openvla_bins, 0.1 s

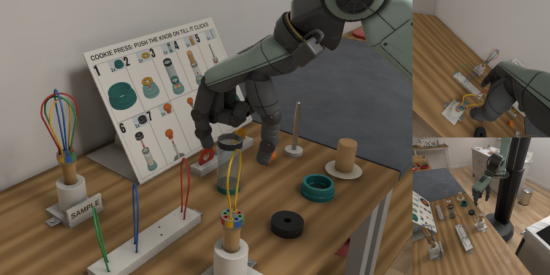R 39 11 657, -2 89 46, -87 -24 43, 44, tips 19 12 149, 19 98 150, 8 53 88, -13 48 79. Camera 567, 0 -89 -46

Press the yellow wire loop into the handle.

128 128 128 128 128 128 99 128 128 128 128 128 128 128 128 128 128 128 128
